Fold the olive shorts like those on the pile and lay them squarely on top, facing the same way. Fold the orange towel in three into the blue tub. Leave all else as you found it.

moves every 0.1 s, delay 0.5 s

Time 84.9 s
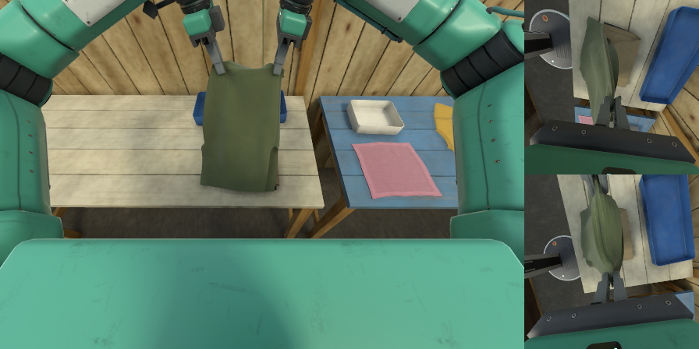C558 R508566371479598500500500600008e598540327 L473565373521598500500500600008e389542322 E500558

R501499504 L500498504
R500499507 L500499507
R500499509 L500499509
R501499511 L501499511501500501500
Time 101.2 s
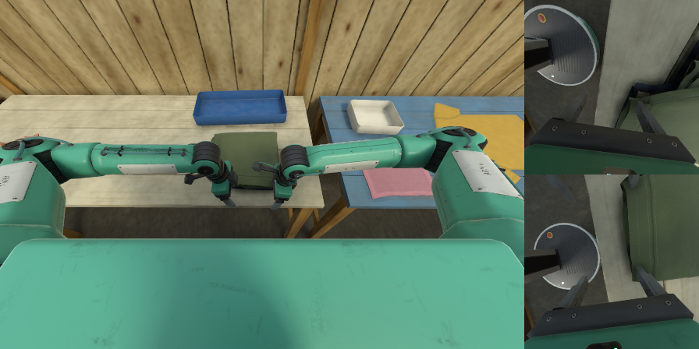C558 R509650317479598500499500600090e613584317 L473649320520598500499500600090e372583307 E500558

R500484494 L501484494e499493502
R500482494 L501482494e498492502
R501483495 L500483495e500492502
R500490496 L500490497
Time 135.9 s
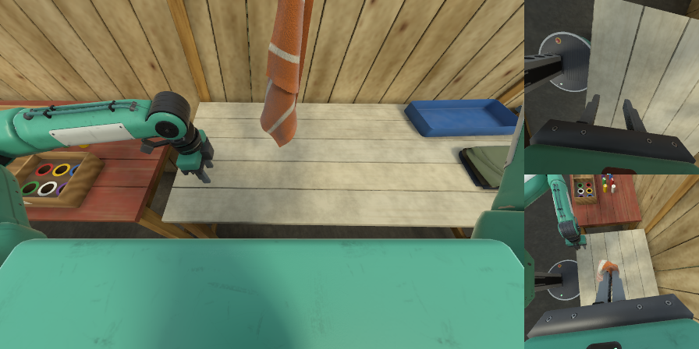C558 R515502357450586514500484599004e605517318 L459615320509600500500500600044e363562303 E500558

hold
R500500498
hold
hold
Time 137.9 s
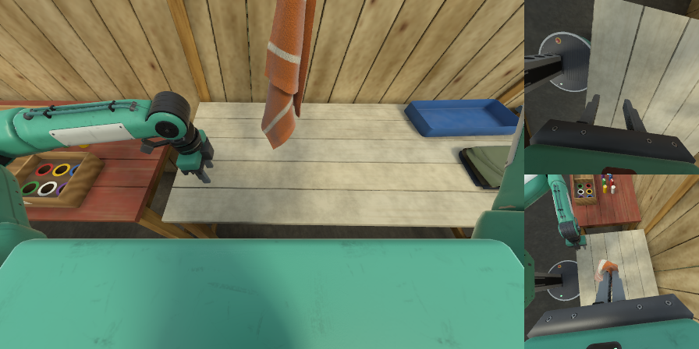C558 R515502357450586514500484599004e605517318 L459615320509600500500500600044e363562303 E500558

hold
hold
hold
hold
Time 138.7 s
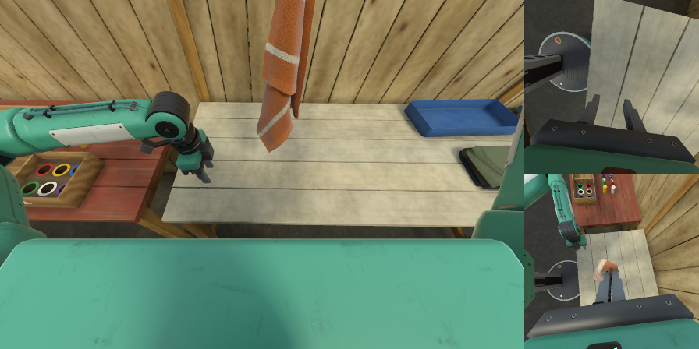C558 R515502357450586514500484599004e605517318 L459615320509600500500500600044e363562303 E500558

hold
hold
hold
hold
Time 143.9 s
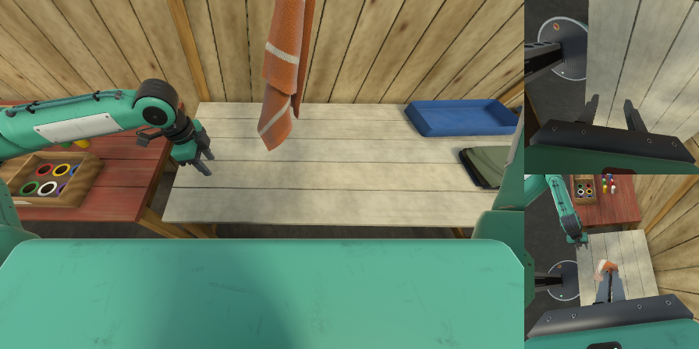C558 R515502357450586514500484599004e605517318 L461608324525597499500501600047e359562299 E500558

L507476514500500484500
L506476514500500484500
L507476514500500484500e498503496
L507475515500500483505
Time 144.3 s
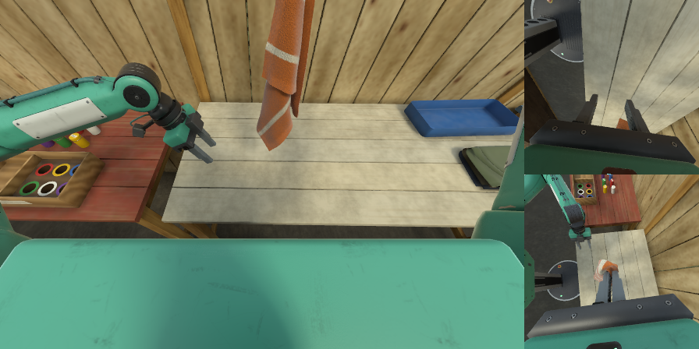C558 R515502357450586514500484599004e605517318 L464600330544590500500500600051e355562293 E500558

L506474515501500483500
L506474515501499483500
L506475514500500484500
L506475514500500485504
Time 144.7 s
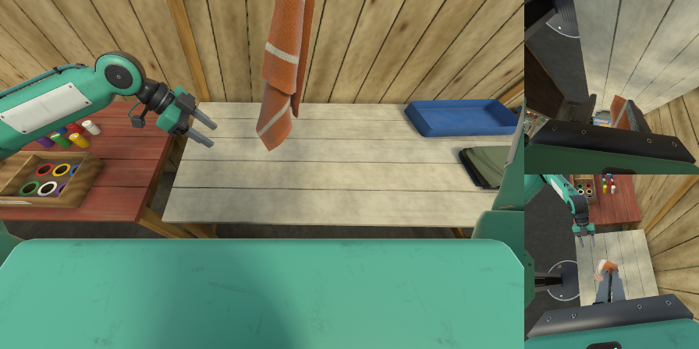C558 R515502357450586514500484599004e605517318 L466589337565576499500501600056e353564290 E500558

L506476513500500485500
L505477512500500485500e504509504
L505478512500499486500
L504479511501499487504
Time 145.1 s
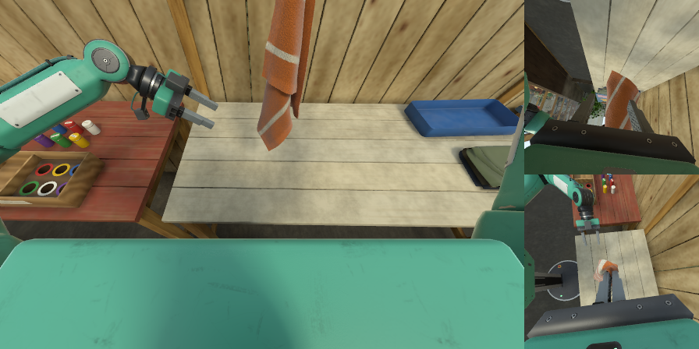C558 R515502357450586514500484599004e605517318 L469578344582557500500500600061e352567288 E500558

L504481510500500488500
L504482510500500489500
L504484508500500490500
L503486506500500492500
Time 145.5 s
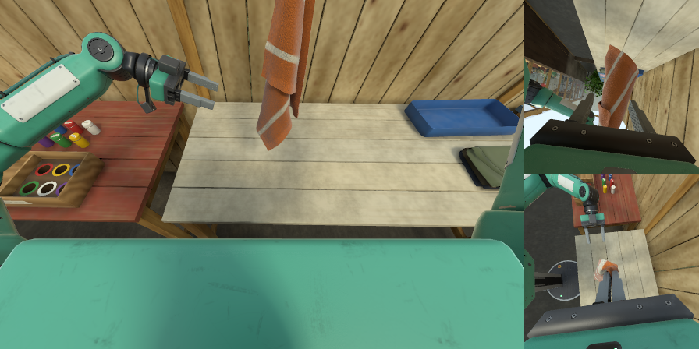C558 R515502357450586514500484599004e605517318 L471568351593537499500501600065e354571289 E500558

L502492502
L501497500501500498500
hold
L500499498500500500500
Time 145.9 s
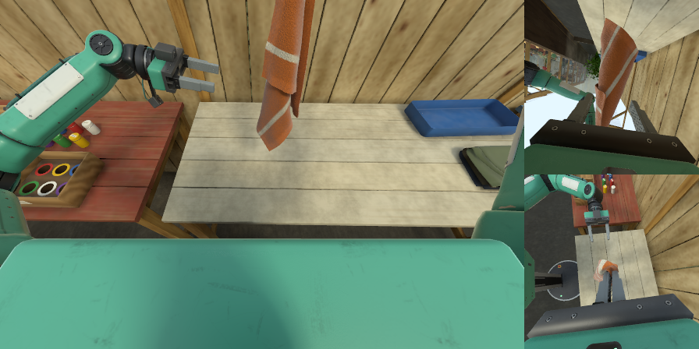C558 R515502357451586514500484599004e605517318 L472560356598520500500500600069e356576291 E500558

hold
L502499499500500500494
L508499498500502500500
L514498497500505500488e511500514
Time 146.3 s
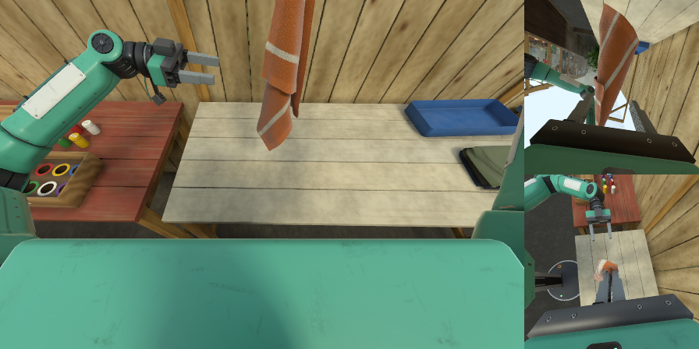C558 R515502357450586514500484599004e605517318 L473557357599514499501500600069e358578292 E500558

R502499499 L520496496500507501500e516499520
L525496495500509501490e519501523
L527496495500510500500e522501525
L527495495500510500490e524502525
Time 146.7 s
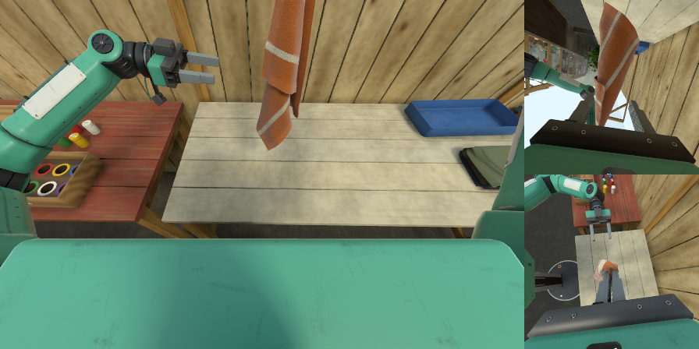C558 R515502357451586514500484599004e605517318 L473557357599514499501500600063e358578293 E500558

L526495495500509500500
L524495495500509500494
L521495495500508500500
L518497496500506500500
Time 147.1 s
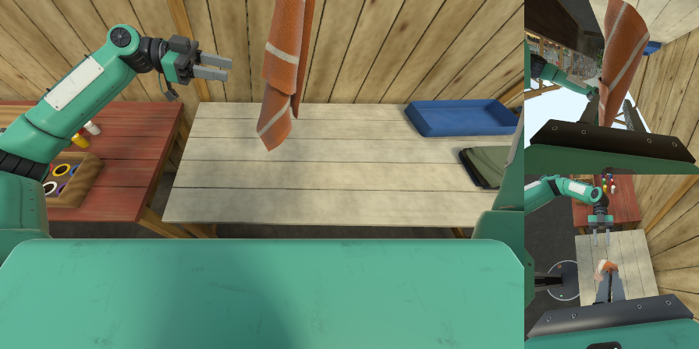C558 R515502357451586514500484599004e605517318 L482556356598514487513500599044e364578300 E500558

L510498497
L503499499500501500500
L500499498
L500499498
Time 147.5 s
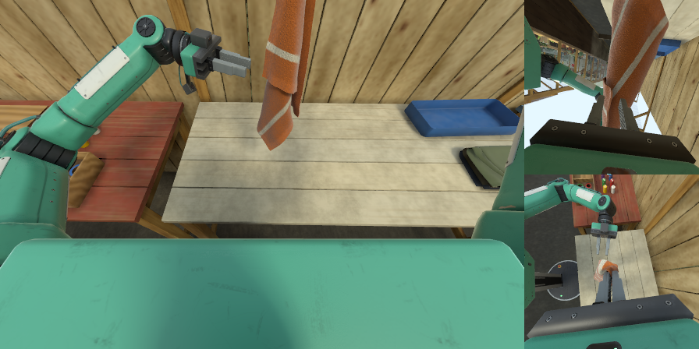C558 R515502357451586514500484599004e605517317 L493554354595514473527500596028e374579310 E500558

hold
hold
hold
L504500497501500500500
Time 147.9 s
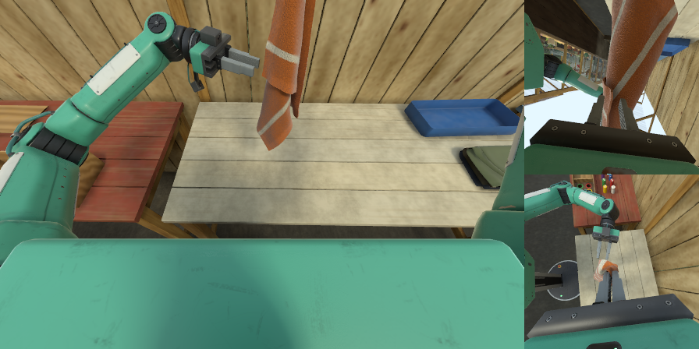C558 R515502357450586514500484599004e605517317 L496554354594514469531501595028e379579314 E500558

L508501495
L510501494e504499503
L510501495500500500496
L509501494
L509501494
L508500494
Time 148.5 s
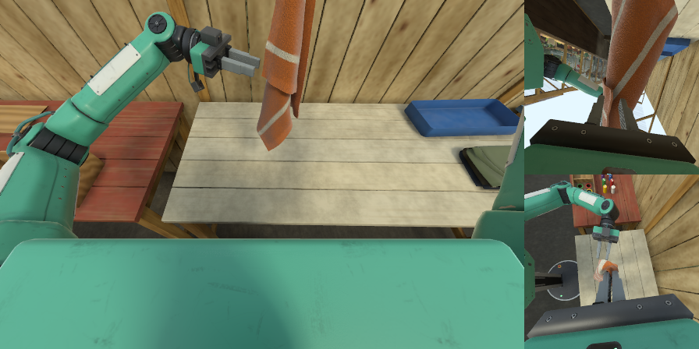C558 R515502357450586514500484599004e605517317 L497554353594514469531500595028e379579314 E500558

L507500495500500500492
L505500496
hold
L501499499
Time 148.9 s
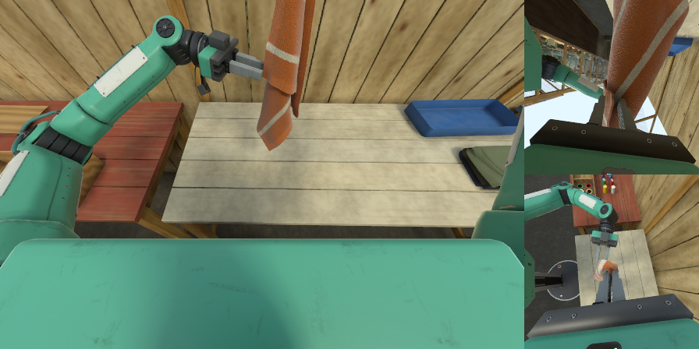C558 R515502357450586514500484599004e605517317 L501555351594514469531500595024e380580315 E500558

L501499499500500500493
hold
hold
hold
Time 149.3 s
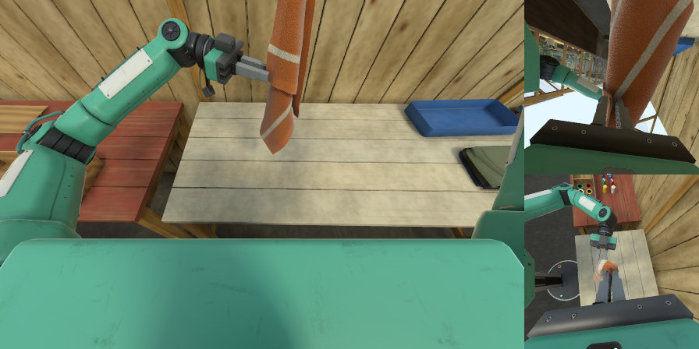C558 R515502357450586514500484599004e605517317 L504555350594514469531500595016e382580316 E500558

L500499499501500500495
hold
hold
hold
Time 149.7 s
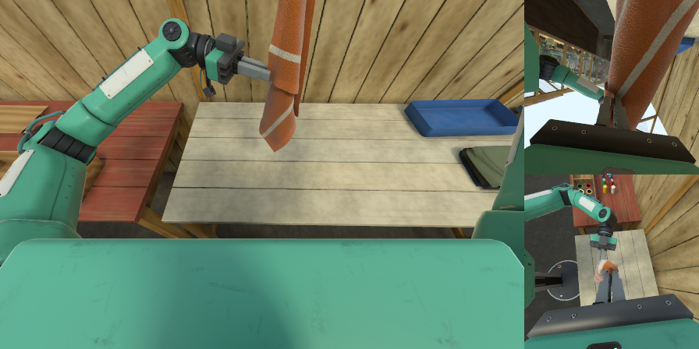C558 R515502357450586514500484599004e605517317 L505555350594514469531500595008e382580316 E500558

L500499498
hold
hold
hold
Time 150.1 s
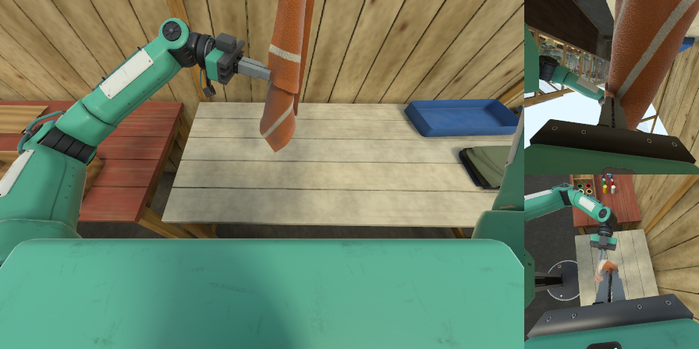C558 R515502357450586514500484599004e605517317 L505555350594514469531499595003e382580316 E500558

hold
hold
hold
hold
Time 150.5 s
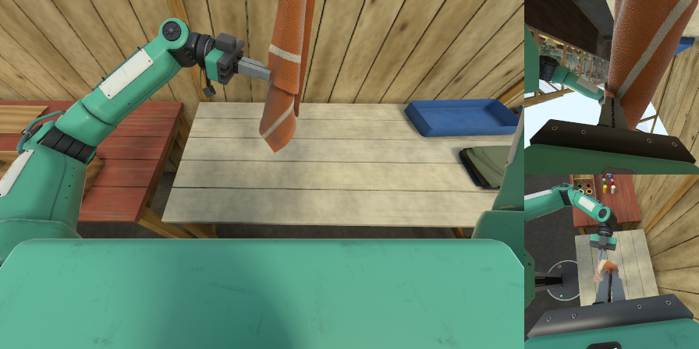C558 R515502357450586514500484599004e605517317 L505555350594514469531499595003e382580316 E500558

hold
hold
hold
R503501498 L497499499500500502500
R506503498500500501500 L494498499501499505500
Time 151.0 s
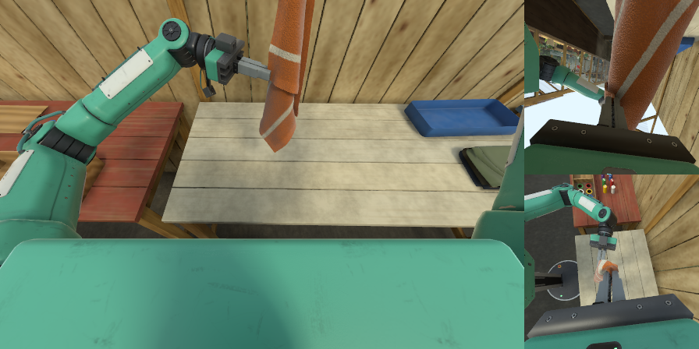C558 R515502357450586514500484599004e605517317 L505555350594514469531499595003e382580316 E500558

R508503498 L492498499502498507500
R509504497499500500500 L491497498502498508500e492481499
R509505497 L491497498503498509500e492478499
R510506498499500499500 L490496499503498510500
R511508498 L490495499503497511500
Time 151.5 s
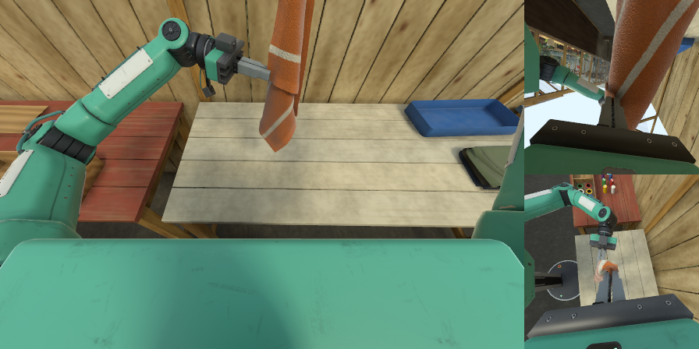C558 R516503357451586515500484599004e605518317 L504555350594515469531500595003e382580316 E500558

R510509497499500500500 L490496499503497511500
R510509497498500500500 L490495500503497511500
R511509497 L490494500503497512500
R510511497499500499500 L489493499503497513500
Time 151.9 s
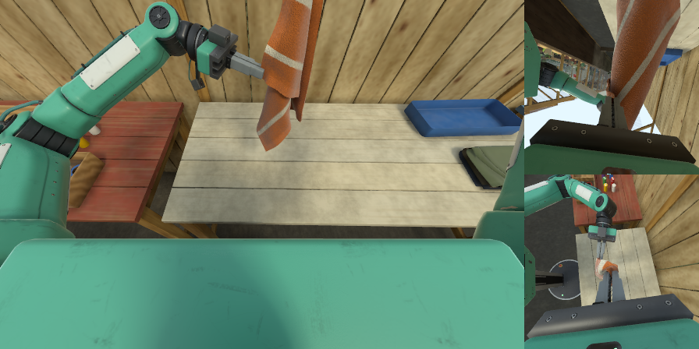C558 R519505356450586513501485599004e609520317 L500555350592528473528500596003e378572315 E500558

R510512497498500499500 L490492499503497513500
R510512497 L490492499503497514500
R510512497498500500500 L491491500503497514500e502472500
R510514497 L491490500502496514500
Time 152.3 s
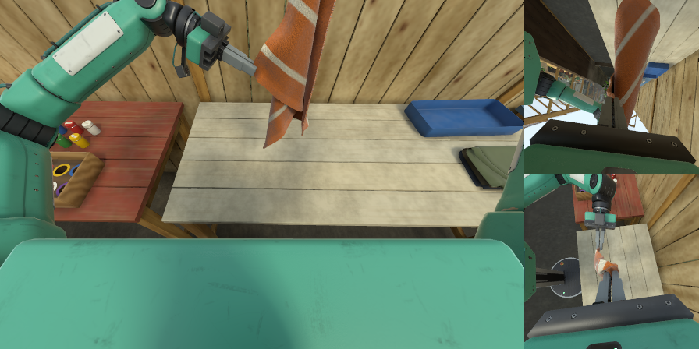C558 R524509356451586511501487599004e613523316 L496553350587544478524500597003e375562314 E500558

R508514496498500499500 L492490500502496513500
R508514496 L492490500502497513500
R507514497498500499500 L492490499502497514500
R506515497 L493490499502497514500
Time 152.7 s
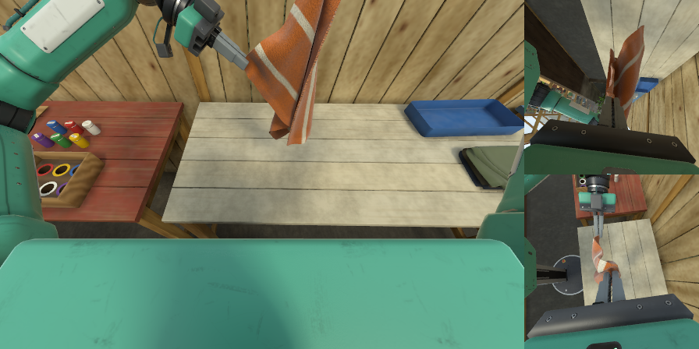C558 R528515355452587509500489599004e617527314 L491550350578561484519500598003e374551314 E500558

R506515497498500500500 L495489500502497514500
R505514497498500500500 L495490500501497513500
R504515497498501499500e507506496 L495489500501496512500e514476501
R503515496 L496490500501497512500
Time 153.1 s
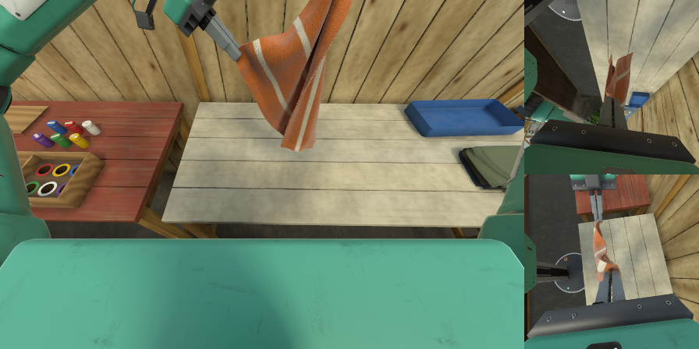C558 R532521354452588507500492600004e621532313 L487546351564576491514501599003e377540314 E500558

R503513496499500499500 L497489500501497512500
R503512497498500500500 L498490500501497511500
R501512497498500500500 L498491500501497510500
R500512497 L498492500501498509500
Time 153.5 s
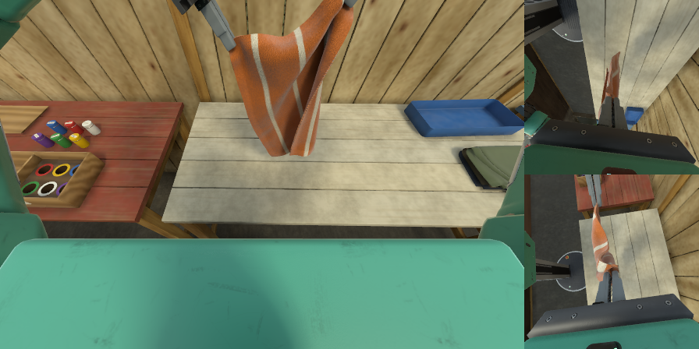C558 R535528354453588504500495600004e624536311 L484542351547588495509501600003e382529315 E500558

R500511497499500499500 L498491500501498509500
R500509497 L499492499500498508500
R500507497499500500500 L500493499500498506500
R499504498 L500496499500499504500
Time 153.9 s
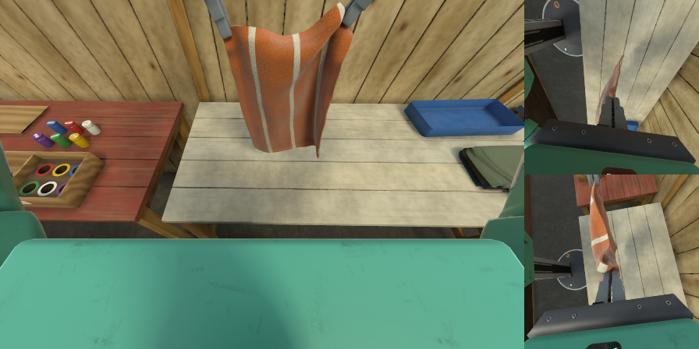C558 R536535353454589503501497600004e627539310 L483537352531595498504501600003e388520316 E500558

R499501499499500500500
R499499499
hold
L499499498
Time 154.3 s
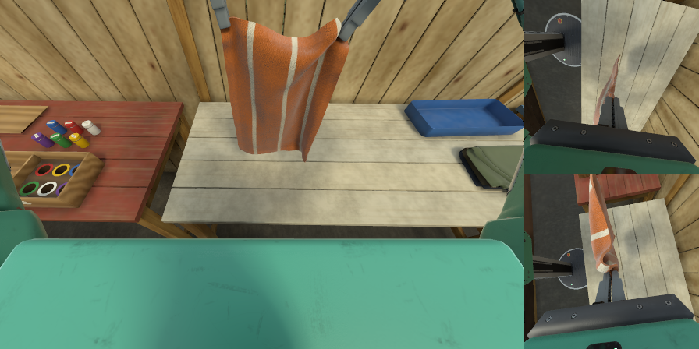C558 R537540352454589502501499600004e628541309 L482534352517598499501500600003e394514316 E500558

hold
R499498498
R498498499 L499500498
hold
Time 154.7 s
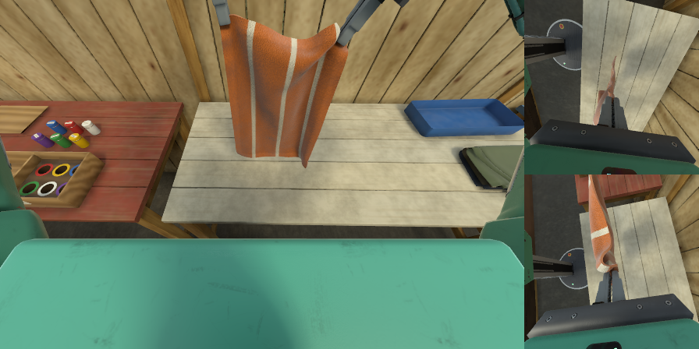C558 R537541352454589500501500600004e628542309 L483533352514599499501500600003e396512316 E500558

hold
L499499499
hold
hold
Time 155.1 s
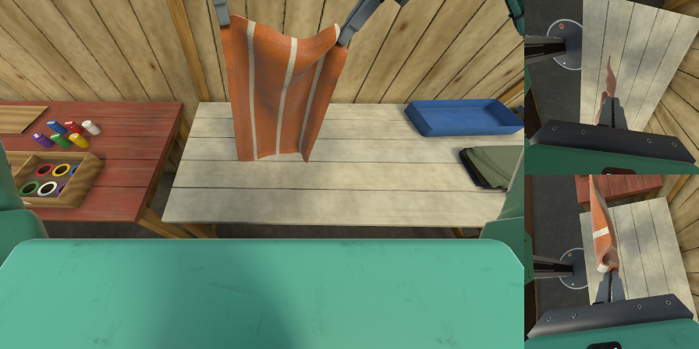C558 R537541352454589500501500600004e628542309 L483533352514599499501500600003e396512316 E500558

hold
hold
hold
hold
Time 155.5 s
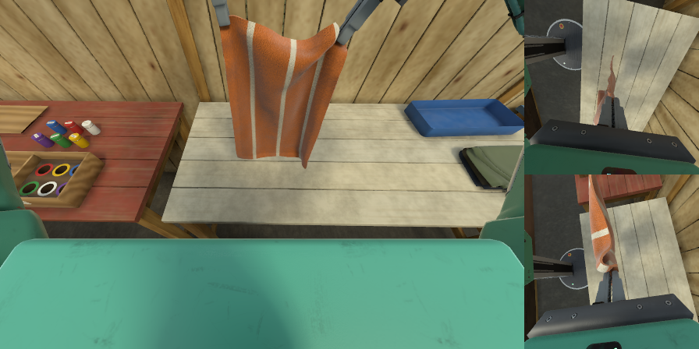C558 R536541352454589500501500600004e628542309 L482533352514599499501500600003e396512316 E500558

hold
hold
hold
hold
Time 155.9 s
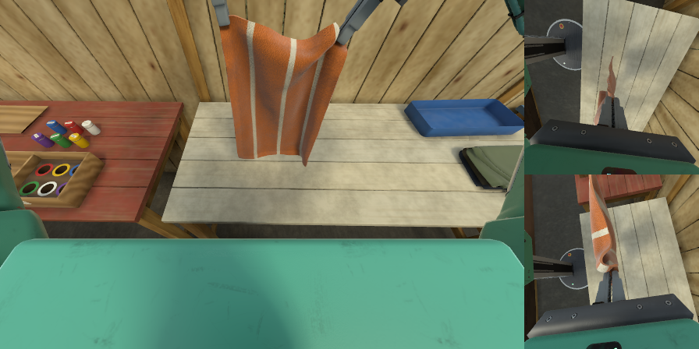C558 R536541352454589500501500600004e628542309 L482533352514599499501500600003e396512316 E500558

hold
hold
hold
hold
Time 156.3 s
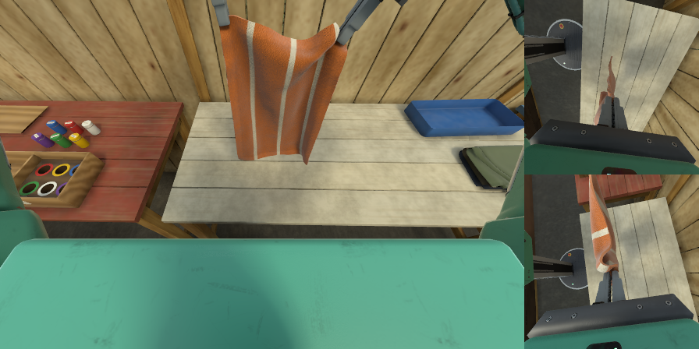C558 R536541352454589500501500600004e628542309 L482533352514599499501500600003e396512316 E500558

hold
hold
hold
hold
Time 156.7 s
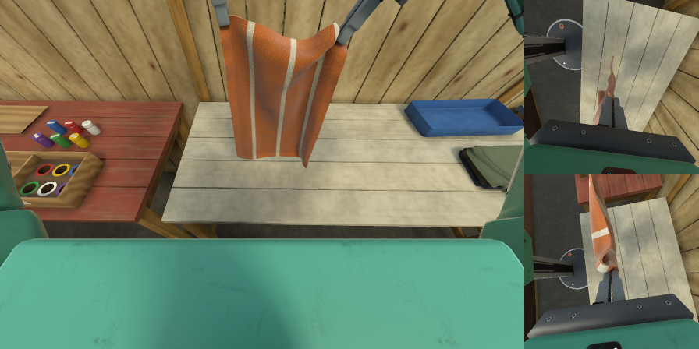C558 R536541352454589500501500600004e628542309 L482533352514599499501500600003e396512316 E500558

hold
hold
hold
hold
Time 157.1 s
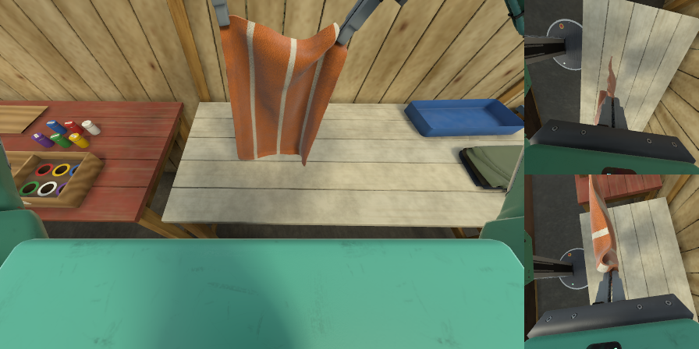C558 R536541352454589500501500600004e628542309 L482533352514599499501500600003e396512316 E500558

hold
hold
hold
R500499504501500500500 L499499504501500500500
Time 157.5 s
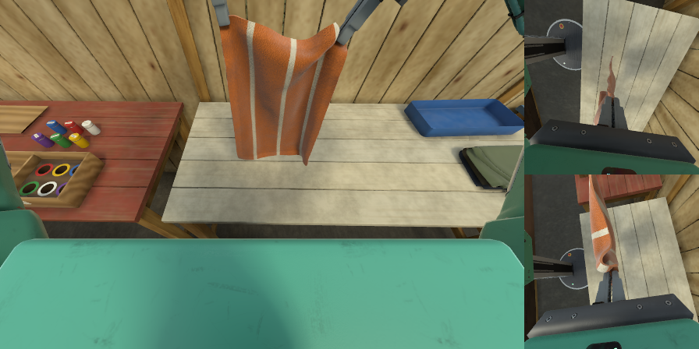C558 R536541352454589500501500600004e628542309 L482533352514599499501500600003e396512316 E500558

R500500510 L498500510
R500501513501500499500 L498501514502500500500
R500501514502500499500 L498501515e504500502
R500500515502500499500 L498500515502500500500
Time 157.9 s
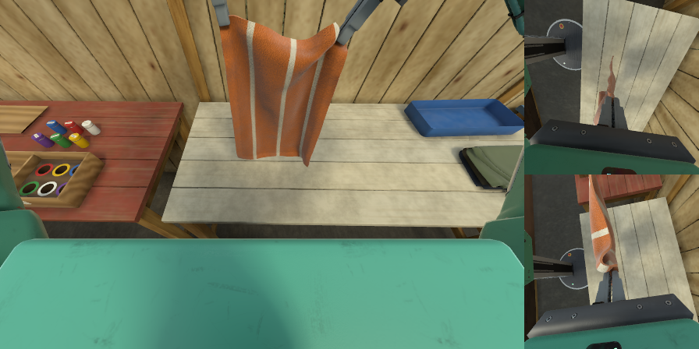C558 R536541352454589500501500600004e628542309 L482533352514599499501500600003e396512316 E500558

R501500515502500499500 L499500515503499500500
R501501516502501499500 L498502516503499500500
R501502517502501499500 L498502517503500500500
R500502518503500499500 L498502519503500500500
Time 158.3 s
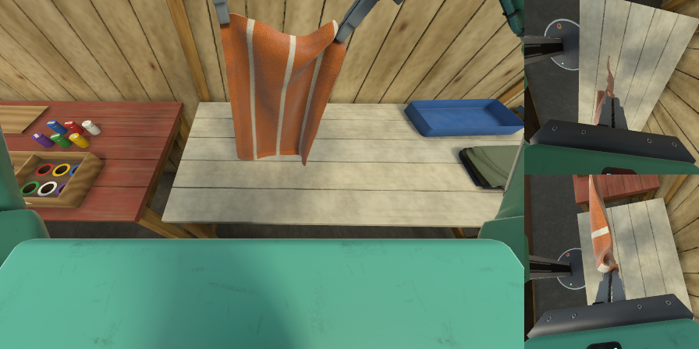C558 R537541356455589502500498600004e627542310 L482534357514599501501499600003e397513317 E500558

R501502518503500499500 L499502519503500499500
R501502519503500499500 L499502519503500500500
R500503519503500499500 L498503518503500500500e507501503
R500504519503501499500 L498504519503500500500
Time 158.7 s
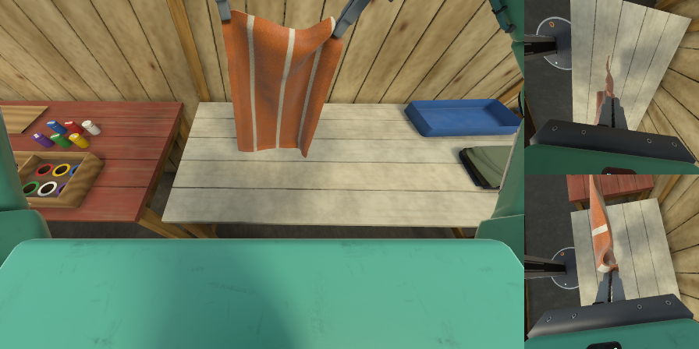C558 R537542364456590505501495600004e625542312 L482535364514599504500496600003e399513318 E500558

R501503519503501499500 L499503519504500500500
R500503519503500498500 L500504519504499500500
R500504519503500498500 L499504519503499500500
R500505520503500499500 L499505520503500500500
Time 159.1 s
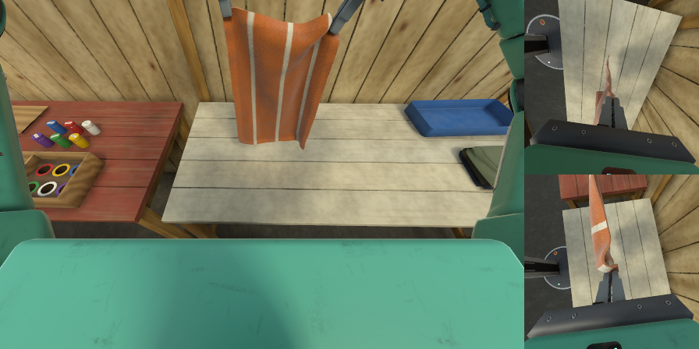C558 R538544373457590508500491600004e622542314 L481536373514599508501492600003e401515320 E500558

R500506520503500500500 L499505520503500500500
R500506522503500500500 L499506522503500500500e511503505
R500507523503500500500 L500508523503500500500
R499508523503500500500 L500509522503500500500
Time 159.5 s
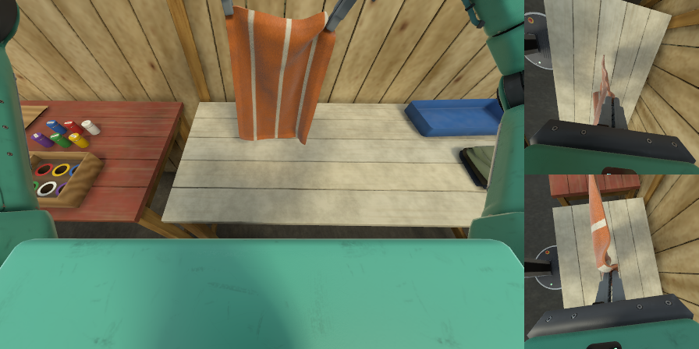C558 R538546382459591511501488599004e618542317 L481538382514598512500487599003e404515321 E500558

R500509522503501500500 L499509522503500500500
R499509520503501500500 L499509521503500500500
R499510518504500500500 L499510518503500500500
R500510515 L499510514504500499500
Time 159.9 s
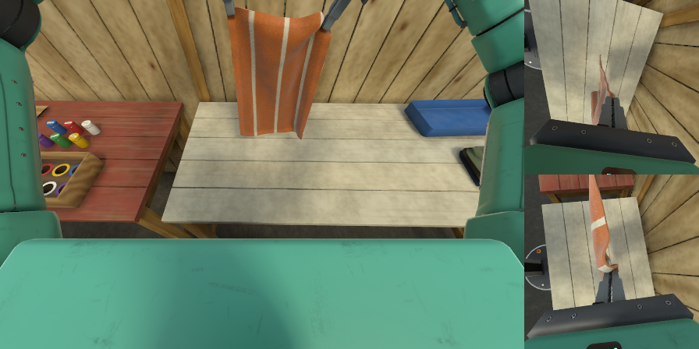C558 R538549392460590515500484599004e614542320 L481541392514598516501484599003e408517323 E500558

R500511511503500500500 L500511510
R499512505 L499512505502499500500
R499512500 L500513500
R500513495500500500500 L499514495499500500500e498506501
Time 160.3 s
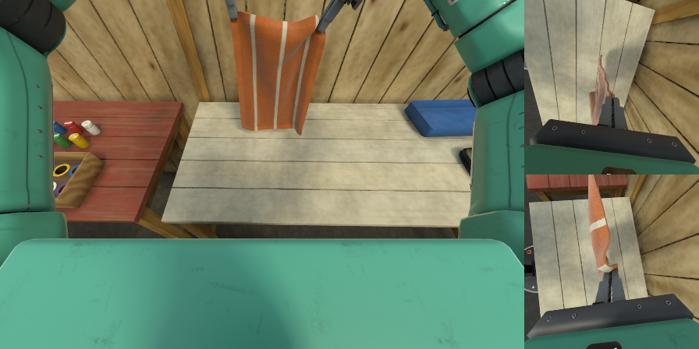C558 R538553402460590518501481598004e610544322 L481545403514597519501481598003e413520326 E500558

R499515491499500500500 L499516491
R499517489498500500500 L499516489498500500500
R500516488497500500500 L499516487497500500500
R500514487497500500500 L500515486497500500500
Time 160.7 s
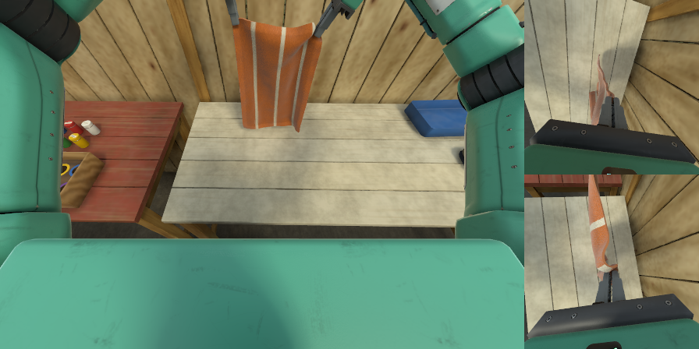C558 R538559407460589521500477597004e609546323 L481551408514596523500477597003e414523327 E500558

R499513486498500500500 L500512486497500500500
R499510486498500500500 L499509486
R499508486497500500500 L499508486498500500500
R499507485497500500500 L499508486497500500500
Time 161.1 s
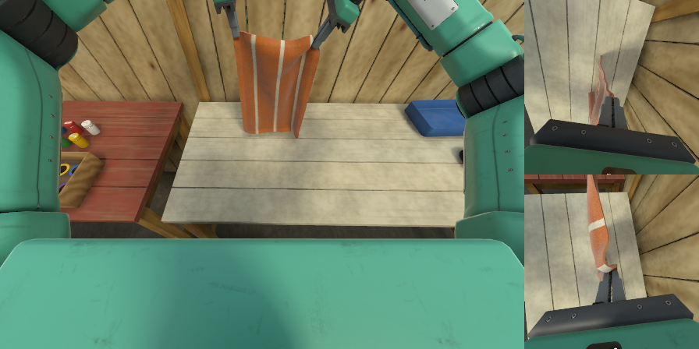C558 R538566405460589520501479598004e611550322 L481558405514597521500479598003e411526327 E500558

R500507485497500500500 L499507485497500499500e496502500
R500506485497500500500 L500506484497500499500
R499506484497500500500 L500506484497500500500
R499506484497500500500 L499506484497500500500
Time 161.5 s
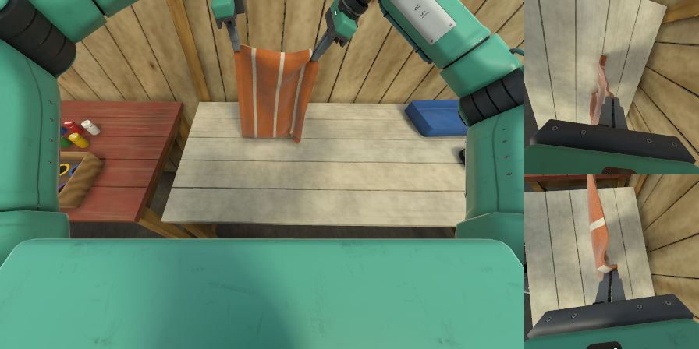C558 R538572399460590516501483598004e615554320 L481564400514598517500483599003e407529327 E500558

R499505484497500500500e506500496 L499505484497500500500
R499504483497500500500e506500495 L499505483497500500500
R500504483497500500500 L499504483
R500504483 L499503483498500500500
